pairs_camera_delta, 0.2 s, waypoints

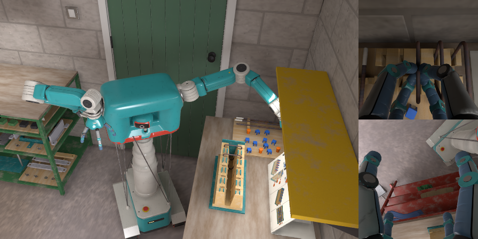R -372 81 1492, -1 78 62, 95 -19 26, 126, tips 0 -73 123, 72 0 123, 0 72 123, -72 0 123. L 635 78 1789, 57 70 43, 44 18 -88, 4, tips 0 10 124, 11 0 123, 0 -7 123, -7 0 123. Base. Camera 1287, 1 -78 -62

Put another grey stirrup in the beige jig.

R: position x=+0 y=+0 z=+0 | L: position x=-2 y=-6 z=-5 rotation rx=+0.0 ry=+0.0 rz=+0.0 grip=-4 thumb thumb_x=+0 thumb_y=-5 thumb_z=-2 index index_x=-7 index_y=+0 index_z=-3 middle middle_x=+0 middle_y=+5 middle_z=-3 ring ring_x=+4 ring_y=+0 ring_z=-3 | base forward=+0 left=+0 turn_left=+0.0
